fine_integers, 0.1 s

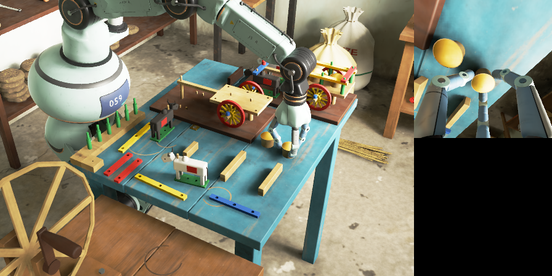R 656 1 28, 0 0 -100, 100 7 0, 39, tips 0 -27 147, 24 14 147, -25 14 147. Base. Camera 1020 -1065 849, -41 70 -58, 86 51 -1
65559,135,2848,21392,22997,42,3934,0,-2707,14688,2367,1367,14696,-2473,1436,14668,0,0,0

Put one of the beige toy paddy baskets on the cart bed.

65557,135,2848,21342,23044,43,2321,0,-2377,14600,1994,1105,14561,-2109,1180,14530,1,0,0
